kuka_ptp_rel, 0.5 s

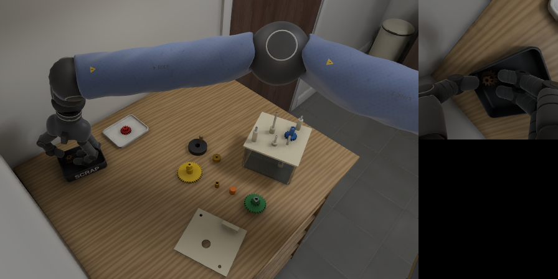R joints 102 -14 -128 38 -54 33 -65, 1055 230 21, 21 18 -96, -74 -61 -28, 29, tips 0 -27 159, 15 25 160, -15 25 160. Torso joints 591. Base. Camera 386 428 754, 41 -53 -74, -77 -63 3

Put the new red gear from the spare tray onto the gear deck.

PTP_REL {A1 2.56, A2 1.18, A3 -0.30, A4 1.58, A5 -1.68, A6 2.46, A7 -1.59}
GRIP(28.8)
